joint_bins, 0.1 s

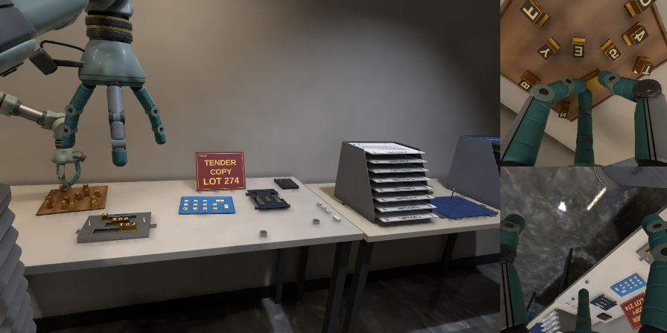R joints 120 36 -82 100 -114 140 108, 421 -165 411, 0 0 -100, 0 100 0, 142, tips 0 -82 147, 71 41 147, -71 41 147. L joints 50 105 -77 94 -100 76 -138, 235 648 72, -1 -5 -100, -23 -97 5, 11, tips 0 28 147, 5 -1 144, -7 -1 144. Torso joints 410. Base. Camera 415 -653 519, 42 86 -29, 90 -43 6

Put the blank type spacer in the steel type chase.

128 128 128 128 128 128 128 255 128 128 128 128 128 128 128 128 128 128 128 128 128 128 129 127 13 128 128 128 128 128 128 128 128 128 128 128 128 128
